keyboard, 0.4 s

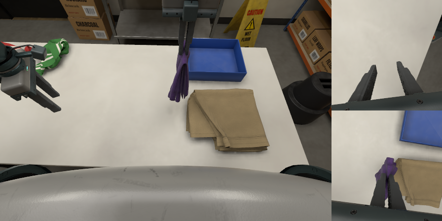R 57 356 397, 0 100 0, 100 0 -3, 7. L -376 457 267, 0 100 0, 37 0 -93, 50. Base. Head 0 63. Camera 1456, 0 89 45, 100 0 0

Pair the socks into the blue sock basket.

B 2 -59 0.2
